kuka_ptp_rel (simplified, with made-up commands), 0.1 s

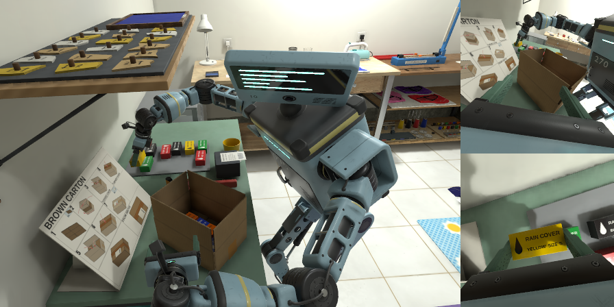R joints 131 67 -111 86 -100 65 46, 590 -513 94, 34 -14 -93, -40 -92 -1, 94. L joints 88 33 -34 65 -53 97 -73, 573 188 221, -25 -94 -24, -97 26 0, 95. Torso joints 384. Base. Camera 631 742 802, -32 -80 -51, -92 39 -4

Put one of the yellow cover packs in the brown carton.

R: PTP_REL {A1 0.93, A2 -0.80, A3 0.98, A4 3.47, A5 0.30, A6 3.48, A7 5.22}
R: GRIP(90.1)
L: PTP_REL {A1 0.02, A2 -0.03, A3 -0.01, A4 -0.09, A5 -0.01, A6 0.03, A7 -0.04}
